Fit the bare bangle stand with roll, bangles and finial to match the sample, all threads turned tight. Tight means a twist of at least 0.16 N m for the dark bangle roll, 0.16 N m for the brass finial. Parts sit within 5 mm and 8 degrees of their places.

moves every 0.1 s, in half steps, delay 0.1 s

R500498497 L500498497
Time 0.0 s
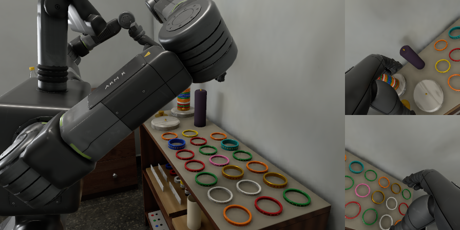C519 R521529431500600500597500524096t515488623i521606624m504606625r487607622l472604602e512500349 L481536531500600500403500476096t515512623i521394624m504394625r487393622l472396602e389523519

R498492496 L497490498
R495476496501500498500e493482502 L495476496e504502511
R494456498e489464501 L495456496501500498500e508492516
R494442498e485452503 L497442498e508476516
R495440496e485450503 L497438498e508460509
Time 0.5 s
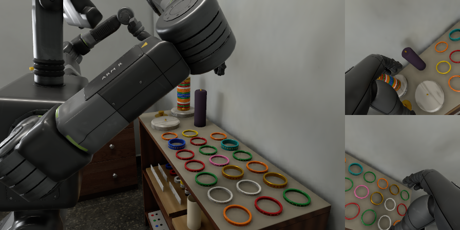C519 R521522431501600500597499524096t515488623i521606624m504606625r487607622l472604602e510494349 L480528531501600500403501476096t515512623i521394624m504394625r487393622l472396602e390520521

R498446496e485452503 L500444497e505456507
R502450497e486454502 L502450497e502454504
R504458498e490458503 L504456498e500456503
R504460498e490458503 L504458498e500458503
R504472498e493462502 L504468498e501466506
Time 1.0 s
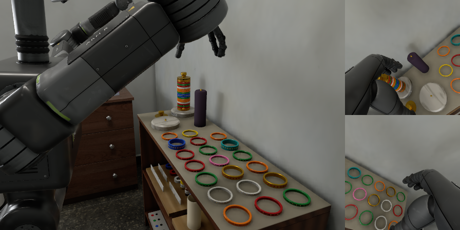C519 R521510431501600500597499524096t515488623i521606624m504606625r487607622l472604602e507482349 L480516531500600500403500476096t515512623i521394624m504394625r487393622l472396602e390508522

R504486498499500502500 L504486498500500500500e503486505
Le502500504
R501502498
hold
hold
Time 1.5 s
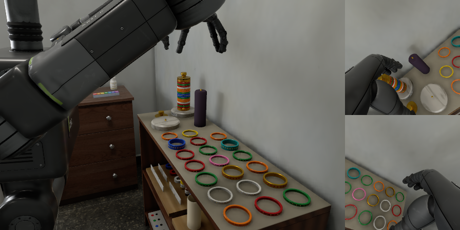C519 R521509431500600499597500524096t515488623i521606624m504606625r487607622l472604602e507480348 L481515531500600500403500476096t515512623i521394624m504394625r487393622l472396602e391506522

hold
R500496497 B500501500
B500506501
B499514503
B498523505
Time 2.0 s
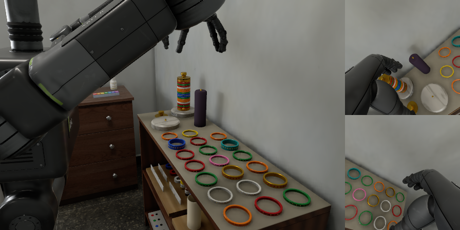C519 R521508433500600500597500524096t515488623i521606624m504606625r487607622l472604602e507480352 L480514533500600501403500476096t515512623i521394624m504394625r487393622l472396602e389506525

B498531506
B498538507
B497544508
B497548508
B497552509
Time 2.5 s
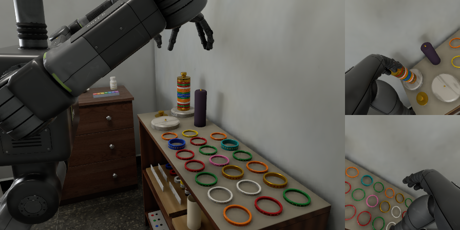C519 R513509457500600499596500527096t515488623i521606624m504606625r487607622l472604602e501480374 L470515555500600500404500473096t515512623i521394624m504394625r487393622l472396602e380506544

B496555510
B496557511
B496558511
B497558511
B497556510
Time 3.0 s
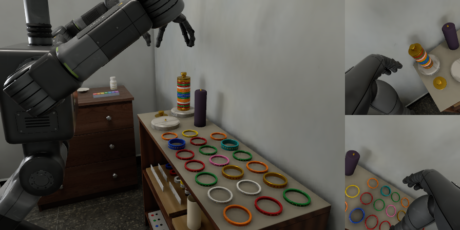C519 R501508489500600499595500531096t515488623i521606624m504606625r487607622l472604602e493480405 L453515586500600500405500470096t515512623i521394624m504394625r487393622l472396602e364506571

B497554510
B496549509
B497543508
B498538507
B498532506
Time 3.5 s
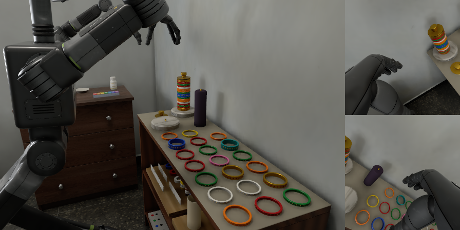C519 R490508516500600499594500534096t515488623i521606624m504606625r487607622l472604602e485480431 L439515611501600500406501467096t515512623i521394624m504394625r487393622l472396602e351506593

B498524504
B499516503
B500507502
hold
hold
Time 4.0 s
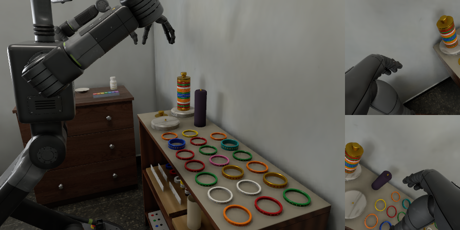C519 R486508523500600499594500535096t515488623i521606624m504606625r487607622l472604602e482480439 L435515618500600500406500466096t515512623i521394624m504394625r487393622l472396602e346506599

hold
hold
hold
hold
hold
